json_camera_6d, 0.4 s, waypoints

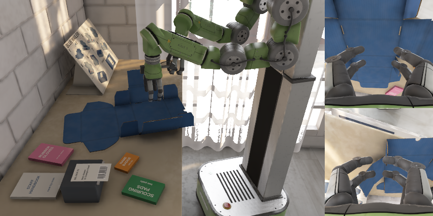R 50 -168 1405, -18 85 50, 23 53 -82, 19, tips 18 -19 130, 18 16 130, -18 16 130, -18 -16 130. L -40 -56 1221, -1 82 57, 22 55 -80, 64, tips 19 40 141, 18 -40 141, -18 -40 141, -18 40 141. Base. Camera 754, -2 -84 -55
{"right": {"position": [0.050, -0.168, 1.405], "rotation": [0.956, 0.032, 0.290, 0.231, 0.526, -0.818], "gripper": 0.019, "thumb": [0.018, -0.019, 0.130], "index": [0.018, 0.016, 0.130], "middle": [-0.018, 0.016, 0.130], "ring": [-0.018, -0.016, 0.130]}, "left": {"position": [-0.040, -0.056, 1.221], "rotation": [0.976, -0.115, 0.187, 0.219, 0.554, -0.803], "gripper": 0.064, "thumb": [0.019, 0.040, 0.141], "index": [0.018, -0.040, 0.141], "middle": [-0.018, -0.040, 0.141], "ring": [-0.018, 0.040, 0.141]}, "base": [0.000, 0.000, 0.000]}

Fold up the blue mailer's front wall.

{"right": {"position": [0.104, -0.123, 1.417], "rotation": [0.973, -0.096, 0.210, 0.229, 0.527, -0.819], "gripper": 0.005, "thumb": [0.018, -0.013, 0.130], "index": [0.018, 0.008, 0.130], "middle": [-0.018, 0.008, 0.130], "ring": [-0.018, -0.008, 0.130]}, "left": {"position": [-0.045, -0.021, 1.276], "rotation": [0.975, -0.140, 0.175, 0.223, 0.531, -0.817], "gripper": 0.064, "thumb": [0.019, 0.040, 0.141], "index": [0.018, -0.039, 0.141], "middle": [-0.018, -0.039, 0.141], "ring": [-0.018, 0.040, 0.141]}, "base": [0.000, 0.000, 0.000]}
